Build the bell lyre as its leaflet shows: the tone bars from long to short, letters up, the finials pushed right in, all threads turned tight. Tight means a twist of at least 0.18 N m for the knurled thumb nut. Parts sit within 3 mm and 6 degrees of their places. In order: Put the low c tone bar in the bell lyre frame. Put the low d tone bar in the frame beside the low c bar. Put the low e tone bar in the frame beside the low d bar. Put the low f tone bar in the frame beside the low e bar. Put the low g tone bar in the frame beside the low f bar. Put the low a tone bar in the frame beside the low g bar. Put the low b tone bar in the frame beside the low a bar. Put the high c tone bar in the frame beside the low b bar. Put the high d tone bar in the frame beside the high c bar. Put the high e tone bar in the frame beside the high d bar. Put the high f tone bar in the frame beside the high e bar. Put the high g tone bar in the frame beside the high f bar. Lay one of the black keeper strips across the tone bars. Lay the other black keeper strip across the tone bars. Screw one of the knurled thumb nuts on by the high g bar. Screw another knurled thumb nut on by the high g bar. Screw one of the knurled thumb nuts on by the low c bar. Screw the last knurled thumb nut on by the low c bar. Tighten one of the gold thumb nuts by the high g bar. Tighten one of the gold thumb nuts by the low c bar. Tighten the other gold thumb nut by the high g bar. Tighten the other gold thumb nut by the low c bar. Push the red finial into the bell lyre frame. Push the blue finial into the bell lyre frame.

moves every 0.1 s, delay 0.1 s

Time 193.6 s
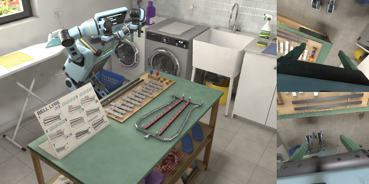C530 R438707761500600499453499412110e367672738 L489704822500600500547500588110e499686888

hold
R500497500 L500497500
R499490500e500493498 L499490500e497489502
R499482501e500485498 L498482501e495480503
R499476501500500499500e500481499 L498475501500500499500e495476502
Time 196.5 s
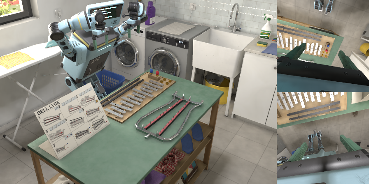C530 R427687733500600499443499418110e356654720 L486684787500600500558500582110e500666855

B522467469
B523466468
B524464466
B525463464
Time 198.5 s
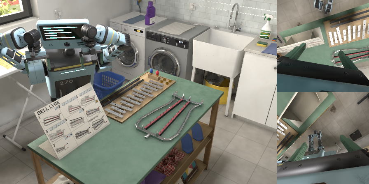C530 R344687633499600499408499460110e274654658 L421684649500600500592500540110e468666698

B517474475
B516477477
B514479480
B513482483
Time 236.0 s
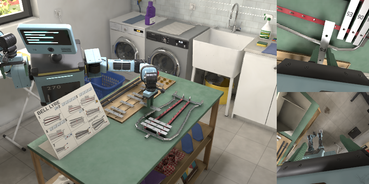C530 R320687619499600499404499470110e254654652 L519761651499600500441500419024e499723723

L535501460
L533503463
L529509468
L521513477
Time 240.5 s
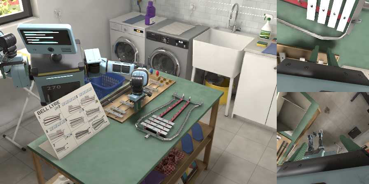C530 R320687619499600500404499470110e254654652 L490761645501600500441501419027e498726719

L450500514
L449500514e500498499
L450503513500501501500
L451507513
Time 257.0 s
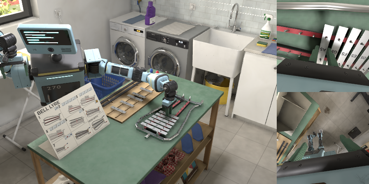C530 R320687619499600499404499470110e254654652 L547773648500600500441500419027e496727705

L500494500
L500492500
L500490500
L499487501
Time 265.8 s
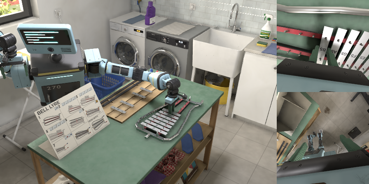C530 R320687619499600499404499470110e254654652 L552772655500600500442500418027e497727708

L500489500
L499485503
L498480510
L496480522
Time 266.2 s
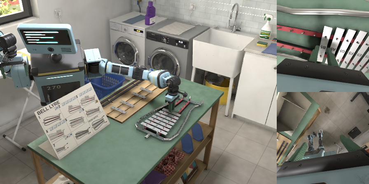C530 R320687619499600500404499470110e254654652 L552766656500600500442500418027e497725710

L493488537
L492496548
L491498551
L490499551
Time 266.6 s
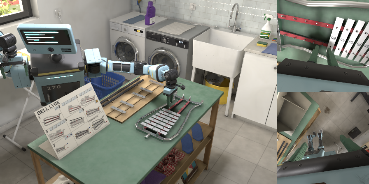C530 R320687619499600500404499470110e254654652 L549762672501600500442500418027e498721732

L490500551
L490500552e485469552
L490500552
L491500551
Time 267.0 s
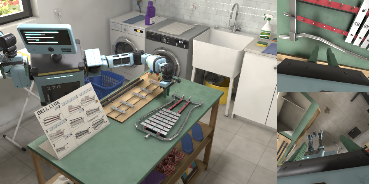C530 R320687619499600500404499470110e254654652 L545761692501600500442500419027e494711750

L491500551
L490499550e477481535
L490499551500501500500e476485533
L491500551e475487531
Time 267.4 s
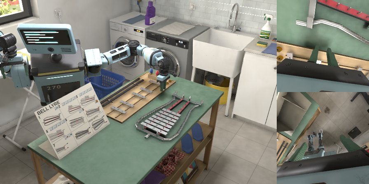C530 R320687619499600500404499470110e254654652 L539761716500600500442500419027e482699770

L491499551e475489528
L491499550e475492526
L491500551e475494524
L491503551e475496522
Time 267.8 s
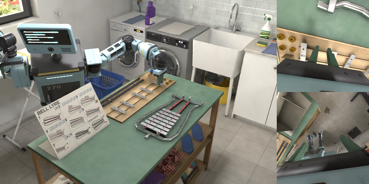C530 R320687619499600499404499470110e254654652 L535761738500600499441500419027e470695782

L491507549501500500500e476500520
L492512542
L494515530
L497514518
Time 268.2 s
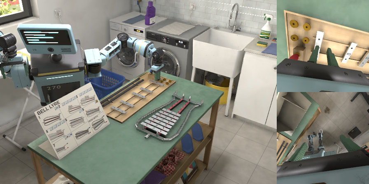C530 R320687619499600499404499470110e254654652 L531765758500600500441500419027e462695789

L499507507
hold
hold
L501506500500500500511
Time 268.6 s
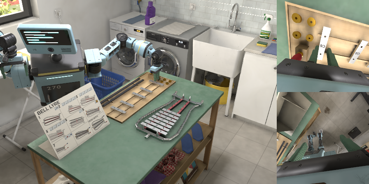C530 R320687619499600499404499470110e254654652 L531768761500600500441500419027e461696790

L501512500
L501514500
L500513500
L500509500
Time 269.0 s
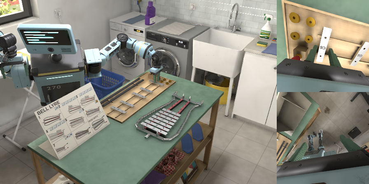C530 R320687619499600499404499470110e254654652 L531772761500600500441500419038e462697790

L500506500
hold
hold
hold
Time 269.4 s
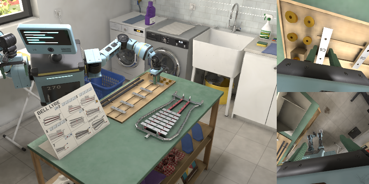C530 R320687619499600499404499470110e254654652 L531775761500600500441500419038e463698789

L500500500500500500462
hold
hold
hold
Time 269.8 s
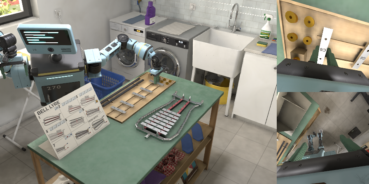C530 R320687619499600499404499470110e254654652 L531775761500600500441500419024e463698789

L500497500
L500490500e498500502
L501479497e499496500
L502468490e500491497
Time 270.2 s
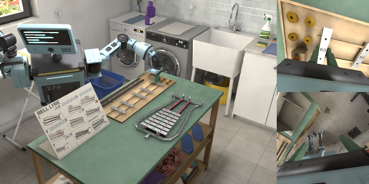C530 R320686619499600499404499470110e254654652 L531772761500600500441500419024e462697790

L505468477e507490491
L509480462e518495484
L512492452e525500479
L513498450e528503476
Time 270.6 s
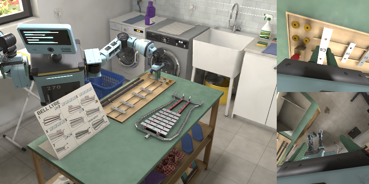C530 R320687619499600499404499470110e254654652 L534761749500600500441500419024e469695783

L513500450e528506474
L512500449e528509472
L512500449
L513500449500500500500
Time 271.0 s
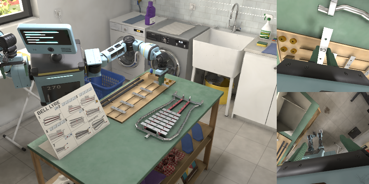C530 R320687619499600499404499470110e254654652 L540761727500600500441500419024e481698771

L513501449
L513501449
L512501449
L512501450
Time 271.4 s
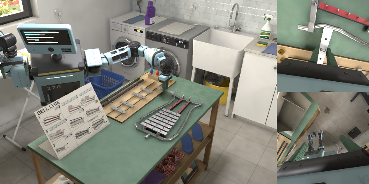C530 R320687619499600499404499470110e254654652 L546761705500600501441500419024e492706755

L513501449
L513500449
L513500449
L513501449e504521436
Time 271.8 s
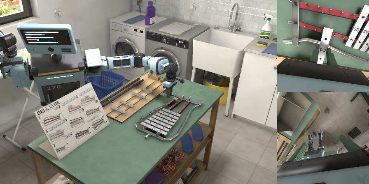C530 R320686619499600499404499470110e254654652 L551761685500600500441500419024e498718739

L512504452500500499500
L510508459
L507513472500500499500
L504512487
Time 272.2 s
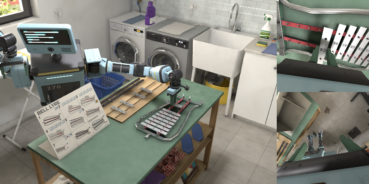C530 R320687619499600499404499470110e254654652 L556763665499600500442500419024e498724713

L503509498
hold
hold
hold
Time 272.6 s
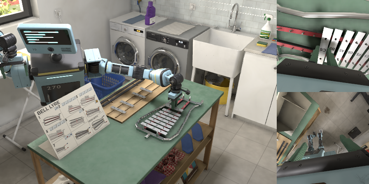C530 R320687619499600499404499470110e254654652 L557767662500600500442500419024e497725708

hold
L500500500
L500501500
L500502499
L500503499
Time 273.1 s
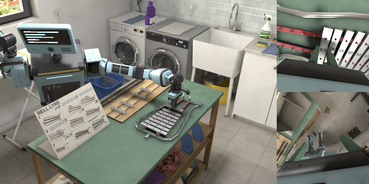C530 R320687619499600499404499470110e254654652 L557768662500600500442500419024e497725708

L500504500
L500505501
L500505501
L500505500
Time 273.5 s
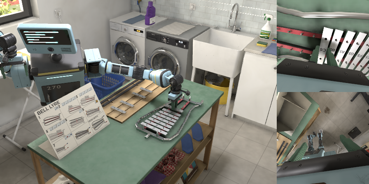C530 R320687619499600499404499470110e254654652 L557769662500600500442500419024e497726708

L500505500
L500505500
L500504500
L500504500
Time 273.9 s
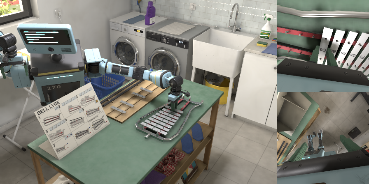C530 R320687619499600499404499470110e254654652 L557772662500600500442500419024e497727709

hold
L500501500
hold
hold
L500501500500500500510
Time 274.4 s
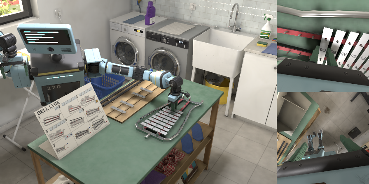C530 R320687619499600499404499470110e254654652 L557773662500600500442500419024e497727709

L500501500500500500503
L500499500
L499497499
L500495500
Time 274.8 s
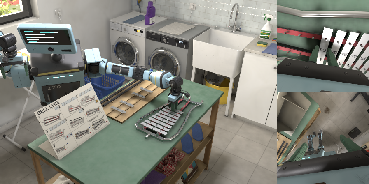C530 R320687619499600499404499470110e254654652 L557773662500600500442500419027e497727709

L500493501
L500491500
L500489500
L500484499
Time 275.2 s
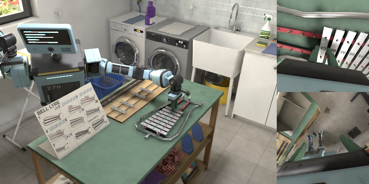C530 R320687619499600499404499470110e254654652 L557769662500600500442500419027e497726709

L500477500
L500473500
L500472500
L500479499
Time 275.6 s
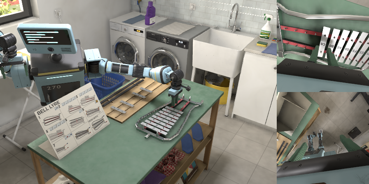C530 R320687619499600499404499470110e254654652 L557758662500600500442500419027e497721706

L499490499
hold
hold
hold
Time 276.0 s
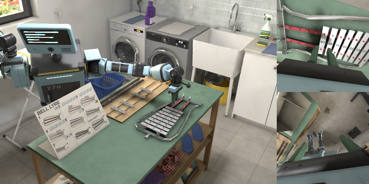C530 R320687619499600499404499470110e254654652 L557755662500600500442500419027e497720706

hold
B499502500
B496506502
B492512504
B487519506
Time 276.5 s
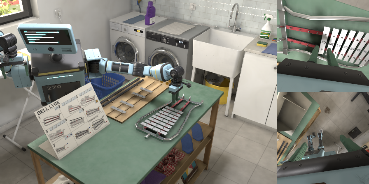C530 R322687621499600500405499470110e256654654 L559755665500600500442500418027e499720709

L502501502 B483525507
B480529509
B478532510
B477534510
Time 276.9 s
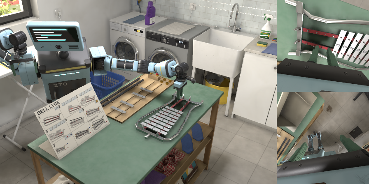C530 R334687632499600500405499467110e267654663 L570755682500600500444500417027e508720724

B477534510
B477533510
B479531510
B481528508
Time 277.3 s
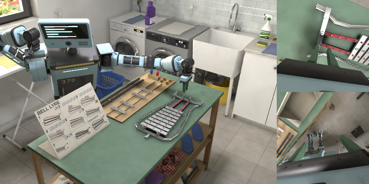C530 R348686646499600499406499465110e280654674 L582755703500600500447500415027e519720743

B484524507
B488518506
B492512504
hold
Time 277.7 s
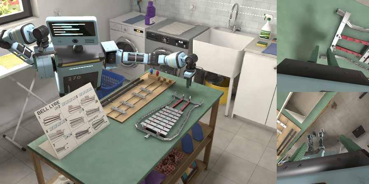C530 R356686653499600499407499463110e286654680 L589755715500600500448500414027e524720752

hold
hold
hold
hold
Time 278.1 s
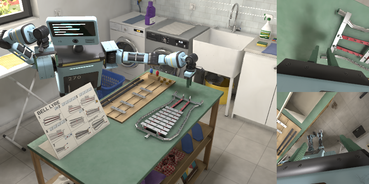C530 R355687653499600499407499463110e287654681 L588755714500600500448500414027e525720753

hold
hold
hold
L489501496500500500511
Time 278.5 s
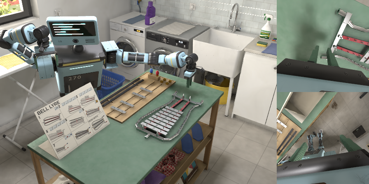C530 R356687653499600499407499463110e287654681 L589755715500600500448500414027e525720754

L477501491
L464502486500501500500
L454502483
L449502481500501501500
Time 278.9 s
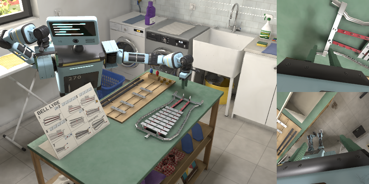C530 R356687653499600499407499463110e287654681 L575756709501600500447501415038e526725764

L448502481
L448503481499501501500
L449503481
L449502481500501501500
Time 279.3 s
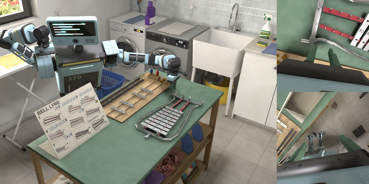C530 R356687653499600499407499463110e287654681 L553757701501600500446500416038e525727769

L448502480
L448502480500501501500
L448502480e500501487
L449502481500501501500e500498485
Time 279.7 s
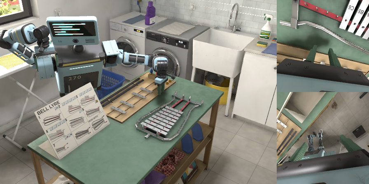C530 R356687653499600499407499463110e287654681 L531758692501600500445500416038e525729764

L449502481500502501500e499499480
L449503480e499497479
L449502480500501501500e498496475
L449502481e497495473
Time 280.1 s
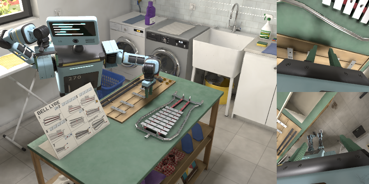C530 R356687653499600499407499463110e287654681 L509759684500600500444500417038e525727755

L449502481500501501500e495493469
L450502481e493495467
L449502481500501500500e491494465
L450502481500501500500e489493464
